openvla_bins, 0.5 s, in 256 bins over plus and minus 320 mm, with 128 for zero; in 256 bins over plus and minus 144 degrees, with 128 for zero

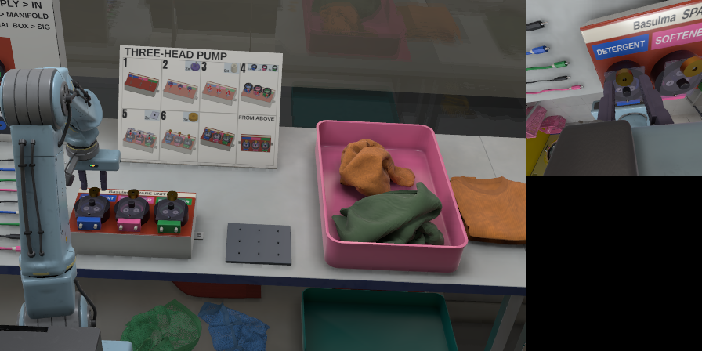R -395 20 1653, -5 79 61, 100 3 5, 32. Camera 1177, 5 -79 -61

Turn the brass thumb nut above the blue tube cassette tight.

131 131 124 131 88 97 112
